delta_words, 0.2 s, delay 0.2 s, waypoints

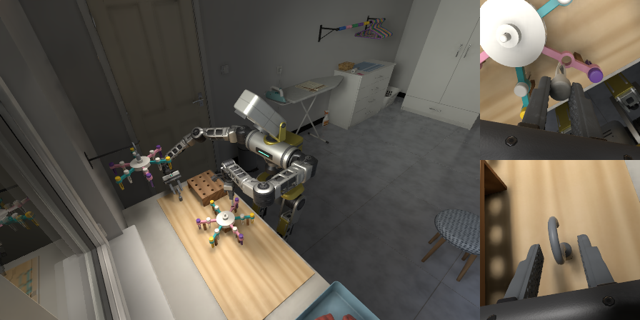R -459 1028 1096, 40 74 -54, -81 0 -59, 40. L -98 925 930, 0 100 0, 20 0 98, 22. Base. Camera 1113, -3 59 81, 100 6 0

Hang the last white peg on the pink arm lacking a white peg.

R right 0 tipaway 0 L left 2 down 11 away 12 cw 2 close 8 B500500500
